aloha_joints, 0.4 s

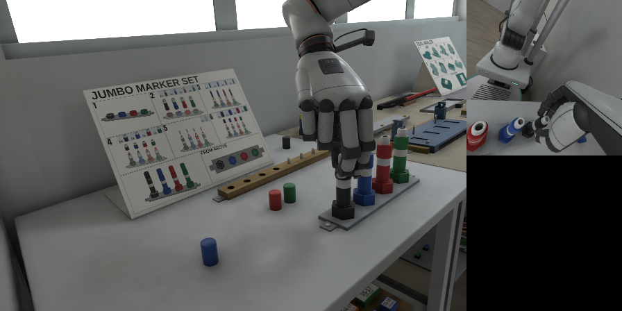R joints -15 18 88 -26 132 169, 460 175 959, 0 0 -100, -92 38 0, 28, tips 21 42 177, 34 91 178, 8 92 178, -14 59 83, -32 58 76. Torso joints 376. Base. Camera 60 553 1167, 87 -37 -32, -42 -90 -10
[-0.260, 0.306, 1.535, -0.448, 2.299, 2.949, 0.21, 0.021, 0.042, 0.177, 0.034, 0.091, 0.178, 0.008, 0.092, 0.178, -0.014, 0.059, 0.083, -0.032, 0.058, 0.076, 0.376, 0.000, 0.000, 0.000]

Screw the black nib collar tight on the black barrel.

[-0.364, 0.360, 1.449, -0.822, 2.548, 2.432, 0.21, 0.021, 0.041, 0.177, 0.034, 0.091, 0.178, 0.009, 0.092, 0.177, -0.014, 0.055, 0.091, -0.031, 0.056, 0.083, 0.376, 0.000, 0.000, 0.000]
